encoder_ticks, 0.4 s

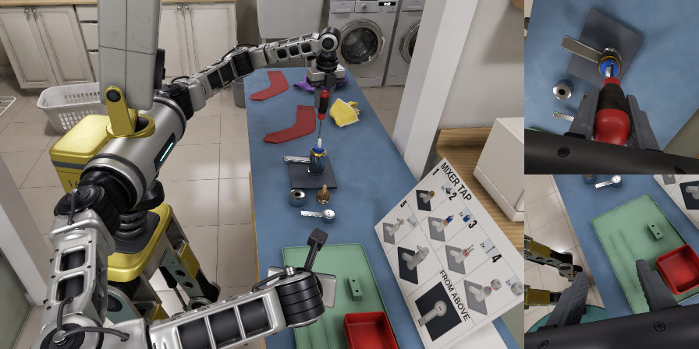R joints 102 65 -99 96 -45 70 -66, 448 -209 276, 0 71 -71, 100 0 1, 55. L joints 96 70 -77 75 87 -109 121, 444 492 283, 0 0 -100, 90 44 0, 29. Torso joints 451. Base. Camera 456 -671 882, -14 77 -62, 98 18 0
3213,2791,925,3142,1540,2848,1295,55,3137,2841,1175,2899,3036,813,3425,29,451,0,0,2048

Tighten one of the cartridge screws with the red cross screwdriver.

3213,2789,925,3141,1541,2848,1295,55,3153,2844,1144,2899,3047,828,2933,19,450,0,0,2048
